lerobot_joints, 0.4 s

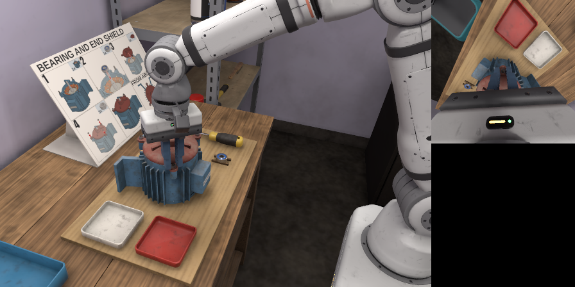R joints -17 20 100 0 61 -124, 547 150 154, -1 0 -100, 63 78 -1, 14. Torso joints 395. Camera 227 622 602, 35 -74 -57, -89 -46 5
{"j1.pos": -17.1, "j2.pos": 20.0, "j3.pos": 99.7, "j4.pos": 0.1, "j5.pos": 60.9, "j6.pos": -123.8, "grip.pos": 13, "t1.pos": 395.0}

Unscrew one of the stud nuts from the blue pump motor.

{"j1.pos": -17.1, "j2.pos": 20.0, "j3.pos": 99.8, "j4.pos": 0.0, "j5.pos": 60.9, "j6.pos": -68.1, "grip.pos": 13, "t1.pos": 395.0}
